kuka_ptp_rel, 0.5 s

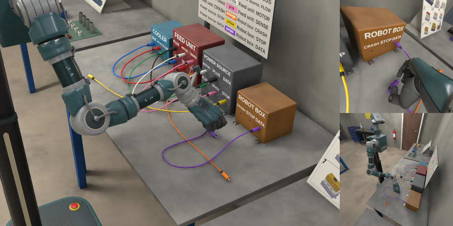R joints 7 31 -10 93 3 -67 81, 550 -335 41, 26 20 -94, 52 -85 -4, 14, tips 17 27 106, 17 67 108, 7 44 74, -10 40 66, -21 39 60. Torso joints 808. Base. Camera -196 -1412 989, 39 73 -57, 88 -48 0

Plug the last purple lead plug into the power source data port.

PTP_REL {A1 4.69, A2 -11.49, A3 2.66, A4 -4.42, A5 -17.74, A6 -14.36, A7 19.61}
GRIP(13.2)
